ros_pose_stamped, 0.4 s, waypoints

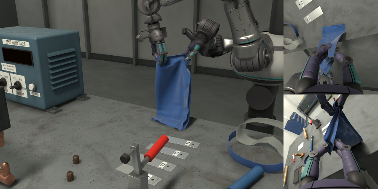R 194 275 1064, 6 89 -46, 81 -32 -50, 0, tips 0 -4 98, 8 3 99, -8 3 98. L 247 346 1065, -21 -2 -98, 89 -42 -19, 0, tips 0 4 97, 8 -3 98, -8 -3 98. Camera -191 1132 1272, 51 -79 -33, -84 -54 -2
right_pose: {position: {x: 0.1937, y: 0.2747, z: 1.0640}, orientation: {x: -0.768, y: -0.374, z: -0.260, w: 0.450}}
right_gripper: {position: 0.0000}
right_thumb: {thumb_x: 0.0000, thumb_y: -0.0039, thumb_z: 0.0976}
right_index: {index_x: 0.0076, index_y: 0.0030, index_z: 0.0990}
right_middle: {middle_x: -0.0076, middle_y: 0.0031, middle_z: 0.0977}
left_pose: {position: {x: 0.2473, y: 0.3458, z: 1.0653}, orientation: {x: -0.839, y: -0.534, z: 0.095, w: 0.050}}
left_gripper: {position: 0.0000}
left_thumb: {thumb_x: 0.0000, thumb_y: 0.0037, thumb_z: 0.0972}
left_index: {index_x: 0.0076, index_y: -0.0030, index_z: 0.0980}
left_middle: {middle_x: -0.0076, middle_y: -0.0029, middle_z: 0.0979}

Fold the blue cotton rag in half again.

right_pose: {position: {x: 0.1830, y: 0.2767, z: 1.0892}, orientation: {x: -0.714, y: -0.472, z: -0.317, w: 0.409}}
right_thumb: {thumb_x: 0.0000, thumb_y: 0.0148, thumb_z: 0.0864}
right_index: {index_x: 0.0076, index_y: -0.0132, index_z: 0.0903}
right_middle: {middle_x: -0.0076, middle_y: -0.0100, middle_z: 0.0906}
left_pose: {position: {x: 0.2161, y: 0.3612, z: 1.0911}, orientation: {x: -0.773, y: -0.629, z: 0.081, w: -0.006}}
left_thumb: {thumb_x: 0.0000, thumb_y: -0.0136, thumb_z: 0.0873}
left_index: {index_x: 0.0076, index_y: 0.0114, index_z: 0.0901}
left_middle: {middle_x: -0.0076, middle_y: 0.0114, middle_z: 0.0900}
